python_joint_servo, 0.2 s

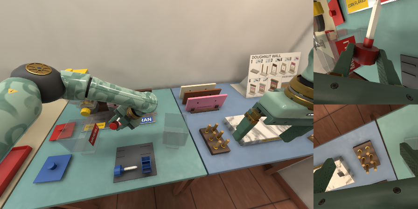R joints 122 67 -85 136 -110 126 -152, 335 -258 1062, 0 0 -100, 0 100 0, 110. L joints 107 12 -121 90 139 -139 -68, 487 203 889, -1 76 -65, -30 -63 -72, 38. Torso joints 268. Base. Camera 178 2 1308, 73 2 -68, 3 -100 0
right.servo_j([2.133, 1.165, -1.477, 2.379, -1.918, 2.198, -2.655])
right.gripper.move(0.110)
left.servo_j([1.865, 0.205, -2.116, 1.575, 2.425, -2.424, -1.185])
left.gripper.move(0.038)
torso.move(0.268)
base.move(0.000, 0.000, 0.000)

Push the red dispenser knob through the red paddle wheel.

right.servo_j([2.132, 1.165, -1.476, 2.379, -1.917, 2.197, -2.654])
left.servo_j([1.926, 0.051, -2.303, 1.442, 2.493, -2.420, -0.968])
left.gripper.move(0.032)
base.move(0.000, 0.000, -0.001)
